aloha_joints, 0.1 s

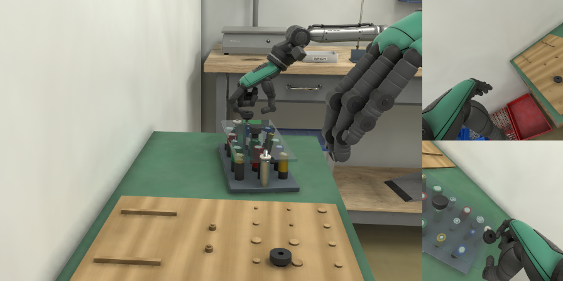R joints 52 99 -40 100 96 -51 0, 510 -498 903, 0 -1 -100, 100 8 0, 24, tips 16 21 106, 16 77 109, 7 43 74, -10 40 66, -22 39 60. L joints 108 79 -52 123 88 -98 41, 440 294 1095, 0 1 -100, -100 1 0, 96, tips 15 12 123, 21 -106 124, 4 -106 125, -13 -107 122, -28 -104 102. Torso joints 163. Base. Camera 603 703 1227, 1 -95 -31, -100 -1 1
[1.880, 1.376, -0.912, 2.140, 1.537, -1.712, 0.717, 1.00, 0.015, 0.012, 0.123, 0.021, -0.106, 0.124, 0.004, -0.106, 0.125, -0.013, -0.107, 0.122, -0.028, -0.104, 0.102, 0.907, 1.721, -0.694, 1.742, 1.673, -0.890, -0.002, 0.25, 0.016, 0.021, 0.106, 0.016, 0.077, 0.109, 0.007, 0.043, 0.074, -0.010, 0.040, 0.066, -0.022, 0.039, 0.060, 0.163, 0.000, 0.000, 0.000]

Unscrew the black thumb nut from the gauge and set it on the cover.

[1.880, 1.385, -0.910, 2.144, 1.541, -1.709, 0.714, 1.00, 0.015, 0.012, 0.123, 0.021, -0.106, 0.124, 0.004, -0.106, 0.125, -0.013, -0.107, 0.122, -0.028, -0.104, 0.102, 0.904, 1.709, -0.675, 1.793, 1.628, -0.902, 0.067, 0.23, 0.016, 0.021, 0.106, 0.016, 0.073, 0.108, 0.007, 0.044, 0.073, -0.010, 0.040, 0.065, -0.021, 0.039, 0.059, 0.163, 0.000, 0.000, 0.000]
